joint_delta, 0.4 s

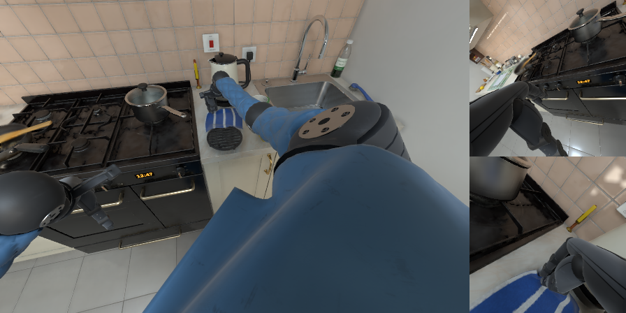R joints 47 40 -2 40 29 -55 -1, 589 -649 935, 0 0 -100, 88 -47 0, 0, tips 15 38 123, 24 49 125, 6 51 125, -13 48 121. L joints 65 8 -70 112 29 -107 75, 439 -41 1076, 1 0 -100, -100 10 -1, 96, tips 17 13 122, 29 -106 123, 6 -107 125, -18 -107 121. Torso joints 459. Camera 76 -68 1459, 35 -55 -76, -84 -54 0

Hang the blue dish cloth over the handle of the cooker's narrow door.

R404547549694581420471500t507532484i498481491m500490494r500500500 L528632536560594585401500
